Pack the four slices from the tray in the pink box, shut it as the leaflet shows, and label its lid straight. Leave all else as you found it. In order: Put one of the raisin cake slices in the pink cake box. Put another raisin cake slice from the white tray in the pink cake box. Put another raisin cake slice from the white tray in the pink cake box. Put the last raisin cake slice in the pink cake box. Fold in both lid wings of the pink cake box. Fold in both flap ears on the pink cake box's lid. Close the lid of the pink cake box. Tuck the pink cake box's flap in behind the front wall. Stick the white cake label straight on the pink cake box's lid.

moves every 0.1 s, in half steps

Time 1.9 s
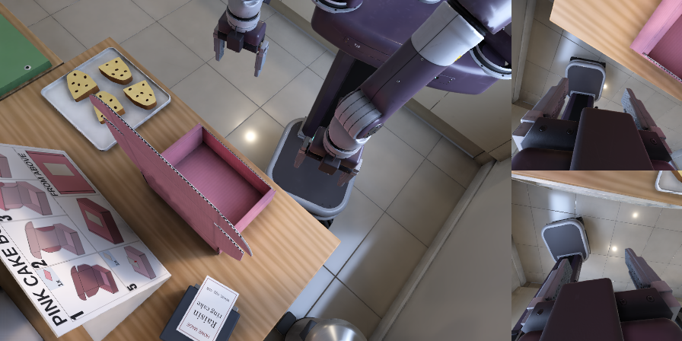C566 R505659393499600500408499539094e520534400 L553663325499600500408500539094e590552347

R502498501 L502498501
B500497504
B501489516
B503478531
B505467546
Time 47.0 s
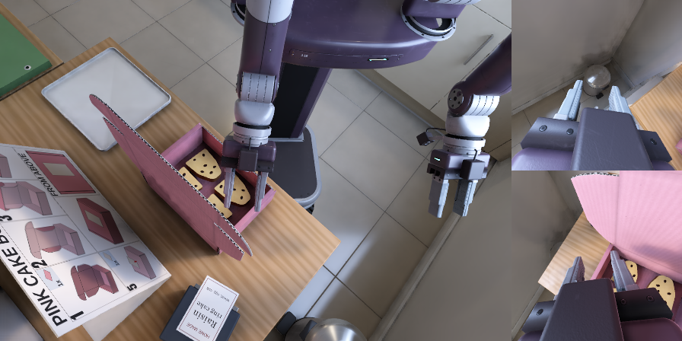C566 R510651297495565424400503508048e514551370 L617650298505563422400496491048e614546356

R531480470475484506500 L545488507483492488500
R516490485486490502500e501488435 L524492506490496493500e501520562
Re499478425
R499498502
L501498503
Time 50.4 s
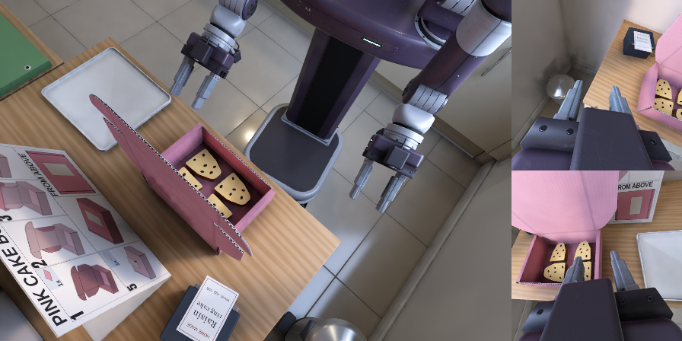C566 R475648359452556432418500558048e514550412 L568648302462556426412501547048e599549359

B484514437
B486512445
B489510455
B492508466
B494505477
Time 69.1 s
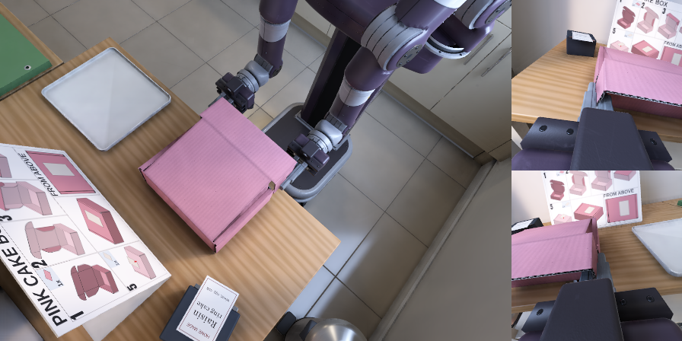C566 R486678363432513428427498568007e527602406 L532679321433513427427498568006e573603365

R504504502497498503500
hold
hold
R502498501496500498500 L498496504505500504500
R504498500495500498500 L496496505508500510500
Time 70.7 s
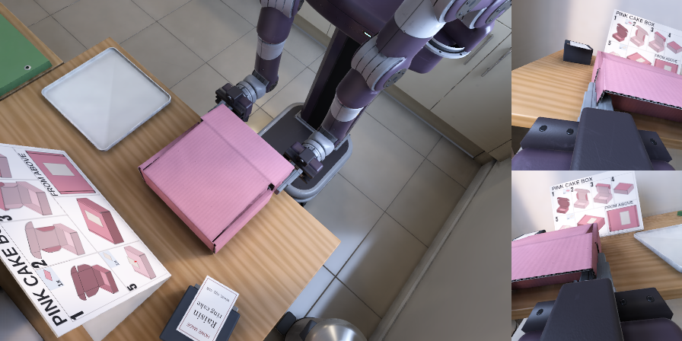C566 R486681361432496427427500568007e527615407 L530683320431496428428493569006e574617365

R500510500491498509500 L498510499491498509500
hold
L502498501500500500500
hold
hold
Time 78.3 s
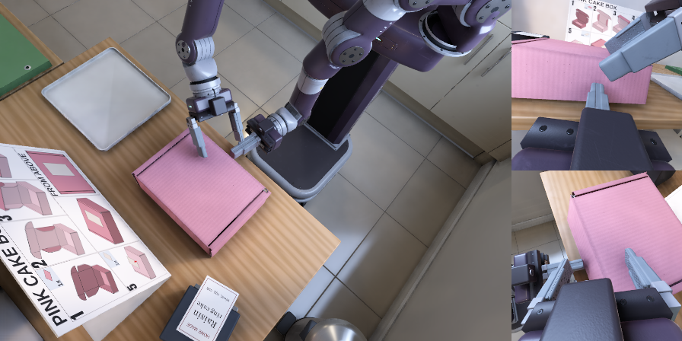C566 R498674342528571435418483445094e504573405 L502687346423495437437501577000e561623384

L457504503
R509510504 L467502496
L474498488
L479498484
L479498484
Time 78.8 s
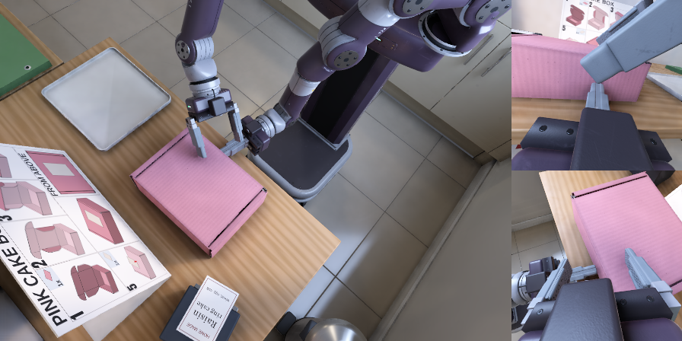C566 R497674342528571435418482446094e504573405 L495688344423495437437501577000e560626384

L485496489
hold
hold
hold
L517492497
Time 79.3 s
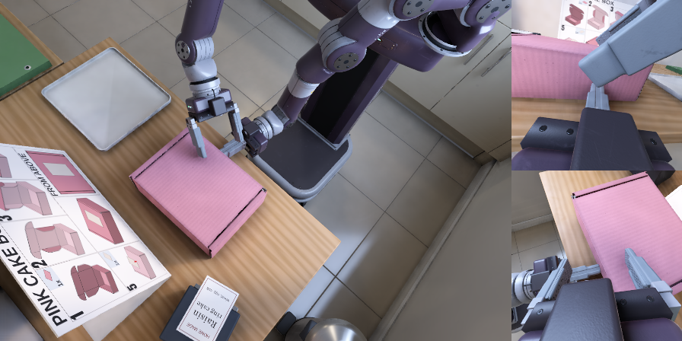C566 R498674342528571435418483445094e504573405 L494688343422495437437501578000e560626383

R510508507 L542486495
R510492507 L570482492498500499500
R507472503504502495487 L587480491495500496514
R489452491502510495500 L591474478483498484507
R465448480502520495472 L585472462467496472508
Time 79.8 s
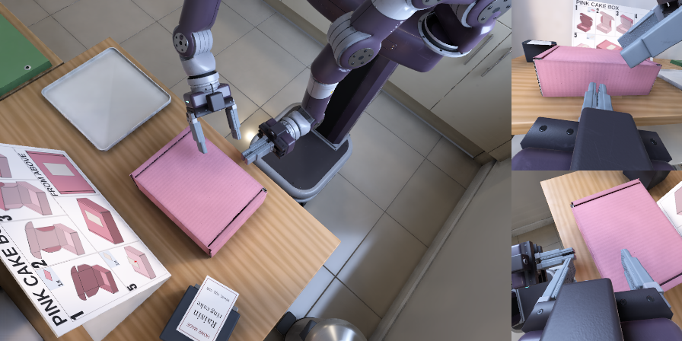C566 R497669342528571435416485448081e505569406 L511684341422497438438508578005e563618378

R441466466501532492500 L574474448456494460500
R422486454500540489476 L565476439452492456506
R412496451500546489500 L559476437451492454500
R411496453501546492479 L557474438449492453506
R416494458501544492500 L555476437449492453500
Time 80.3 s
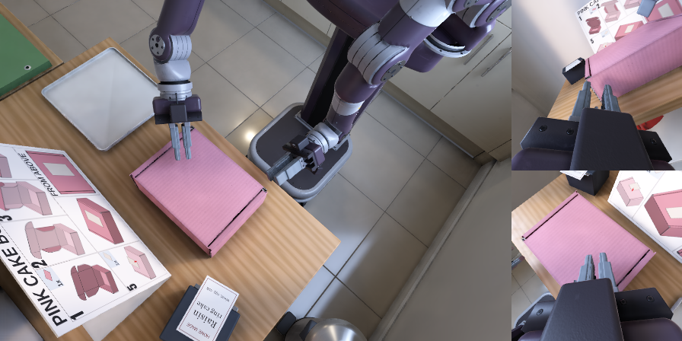C566 R477665330510571430402494480012e501571404 L528678325425501434449563558022e570609362

R423494461499542493488 L548476434451492454504
R436496467498536495500 L533480427451494454500
R452496476500528496500 L516486422451494454500
R473498488501516498500 L492496415455492458500
L472502412462494463500
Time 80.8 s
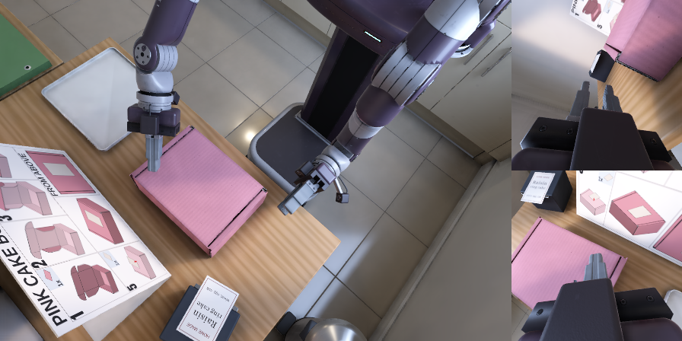C566 R461664322495571430400500508000e498575400 L533674302430500428485598515026e577605348

L456504414470496469500
L445504418478496477500
L439504422487496485500
L435502426
L435500431
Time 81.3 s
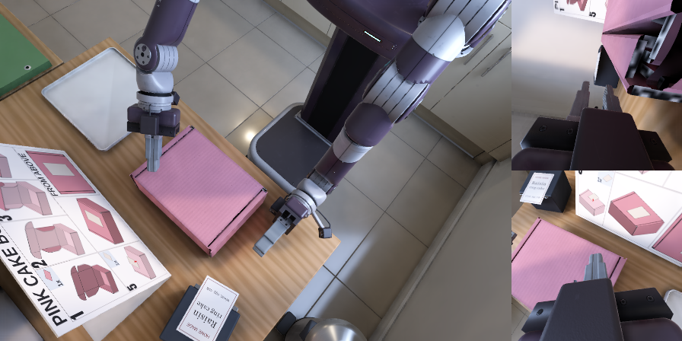C566 R461664322494571430400500508000e499575400 L517675280432499426499600499026e575612343

L437500436501500498500
L448500450
L463500466
L480498482
L493498497
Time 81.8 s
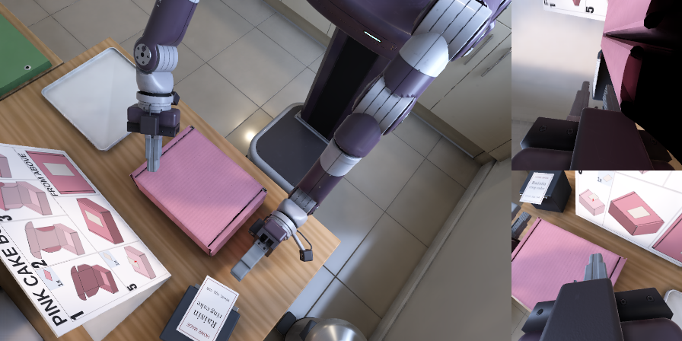C566 R461664322494571430400500508000e499575401 L507676269432500426500600499026e573619341

hold
hold
hold
hold
L490498489500500500496
L479498478500500500492
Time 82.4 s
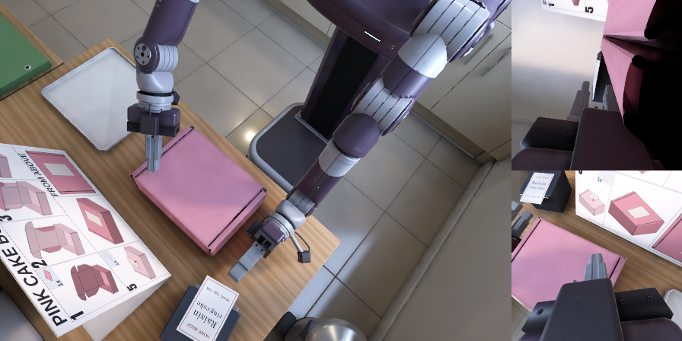C566 R461664322494571430400500508000e499575401 L505676267432500426500600500018e572620341

L477496474
L479496478500500500496
L480498480
L482498481
L490496489
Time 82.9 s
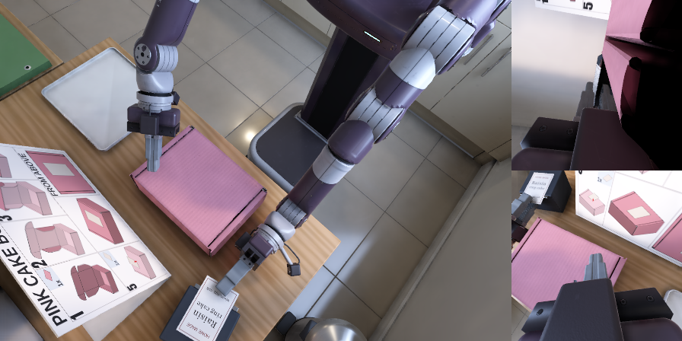C566 R461664322494571430400500508000e499575401 L499676261432500427500600500014e572627340

hold
hold
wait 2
L501498503500500500486
hold
hold
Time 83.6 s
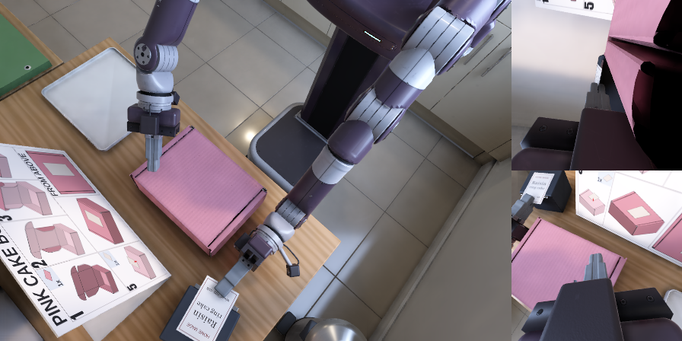C566 R461664322494571429400500508000e499575401 L499675261432500426500600500000e572628340

L503500503500500500500
L504494506
L507482510
L509464515
L507442514
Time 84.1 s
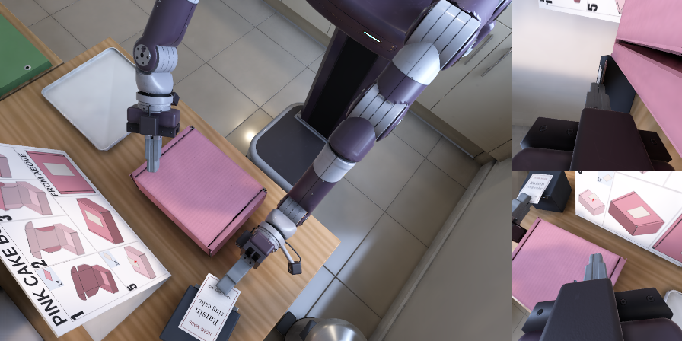C566 R461664322494571430400500508000e499575401 L499674262432500426500600500000e571621340

L503428517
L500416524500502500500
L496428549500504500500
L488460580503508499500
L481486601503510499500
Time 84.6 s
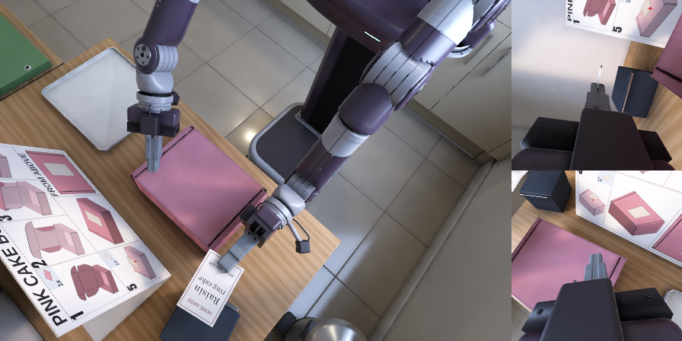C566 R461664322494571430400500508000e499575401 L499656274430502428501600501000e568599343

L477496608503512499500
L479500609503512499500
L480500607503512499500
L480500607503512499500
L479502609503512499500
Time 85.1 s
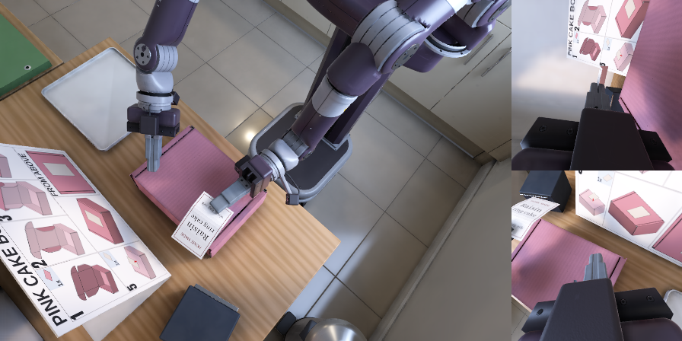C566 R461664322494571430400500508000e499575400 L494657302423505436503600504000e563591355

L480502607503512499500
L481502605503512499500
L482508593501510498500
L485518572501508498500
L490530546
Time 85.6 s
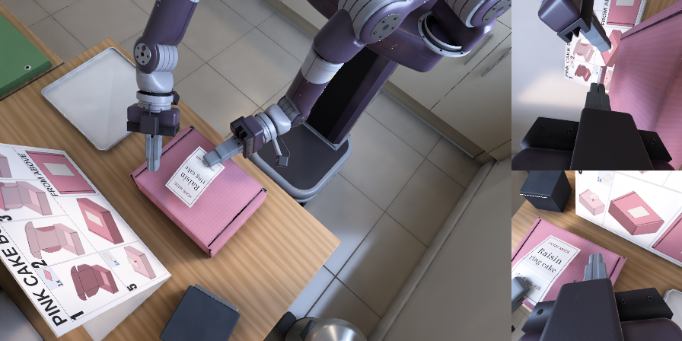C566 R461664322494571429400500508000e499575400 L489660327418508443506600506000e558590368

L495540522502504501500
L498542505
L499542497
L501532498
L502514501
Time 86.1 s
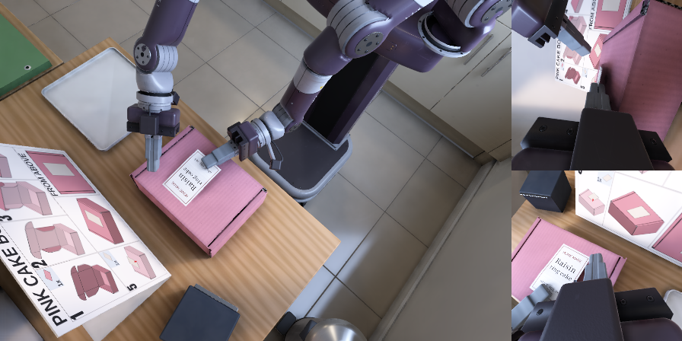C566 R461664322494571430400500508000e499575400 L488670329417508445506600507000e557601369

hold
hold
hold
R516502490
R530508476
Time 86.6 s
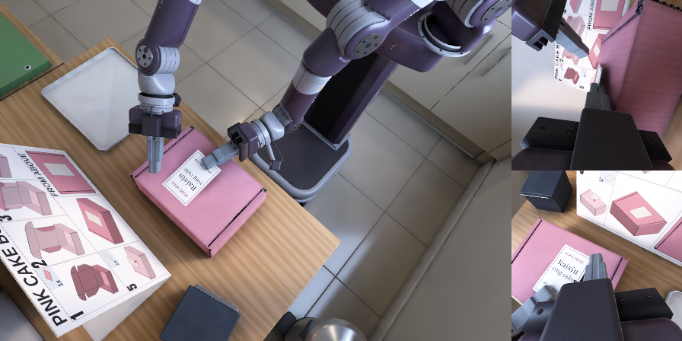C566 R462664321494571429400500508000e499576400 L488671330417509445506600507000e557601369

R544512465 L504498502
R548512462500502500500
R544514467
R533514475
R521516488
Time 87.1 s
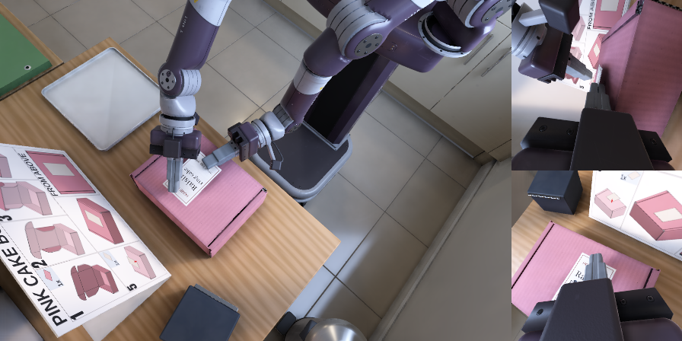C566 R473669312494571430400500509000e505579394 L488671330417509445506600507000e557601369

R511518496
R504520500
R503518499
hold
R503512503 L502498501500500500514
